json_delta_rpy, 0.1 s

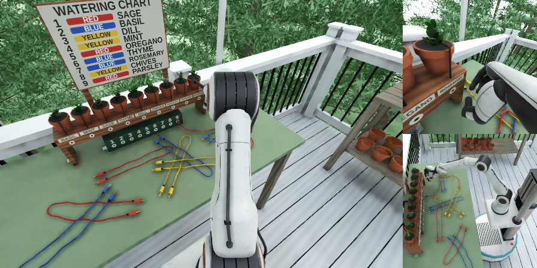R 744 -407 90, 43 10 -90, 37 -92 8, 10, tips 24 44 155, 25 89 157, 9 62 106, -14 57 94, -30 55 84. Base. Head -33 44. Camera 11 110 721, 61 -39 -69, -54 -84 0

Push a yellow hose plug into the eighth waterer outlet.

{"arm": {"position": {"x": 2.1, "y": -8.1, "z": -0.7}, "rotation": {"roll": 0.6, "pitch": 0.2, "yaw": 0.8}}}
